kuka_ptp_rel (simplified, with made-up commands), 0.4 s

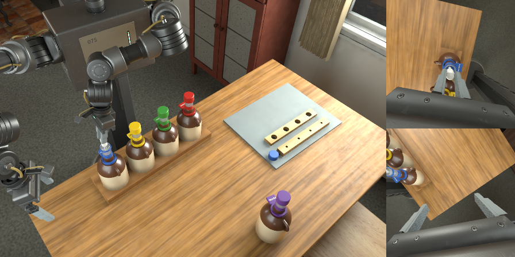R joints 127 39 -133 73 -69 42 -131, 601 -395 389, 6 25 -97, 97 -26 0, 110. L joints 111 -17 -96 89 -67 16 -63, 400 -175 308, 2 -19 -98, -100 -10 0, 19. Torso joints 760. Base. Camera 1208 -290 1234, -55 34 -76, 52 85 0

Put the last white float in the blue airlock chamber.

R: PTP_REL {A1 0.02, A2 0.05, A3 -0.01, A4 0.03, A5 0.00, A6 -0.01, A7 -0.02}
L: PTP_REL {A1 -1.04, A2 -0.24, A3 -0.80, A4 0.02, A5 0.47, A6 -1.02, A7 -0.05}
L: GRIP(13.5)
